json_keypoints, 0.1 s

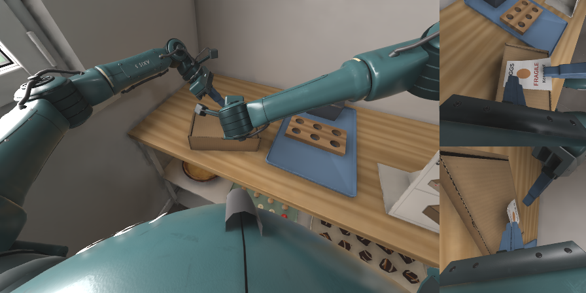R 517 11 971, 79 5 -61, 61 3 79, 0. L 594 51 972, 1 -67 -74, -100 -1 0, 0. Base. Head 6 50. Camera 106 8 1310, 64 7 -77, 10 -99 0
{"right": {"points": [422.5, 5.1, 1044.8, 510.9, 10.7, 963.2, 523.1, 11.4, 979.0]}, "left": {"points": [592.8, 131.7, 1061.0, 583.9, 51.2, 971.9, 603.9, 51.5, 971.8]}, "base": [0.0, 0.0, 0.000], "head": [0.103, 0.874]}

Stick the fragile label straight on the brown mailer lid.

{"right": {"points": [417.5, 5.6, 1026.9, 505.8, 11.2, 945.2, 518.1, 11.9, 961.0]}, "left": {"points": [591.4, 107.5, 1050.9, 582.4, 26.9, 961.9, 602.4, 27.2, 961.8]}, "base": [-0.1, -0.1, 0.000]}
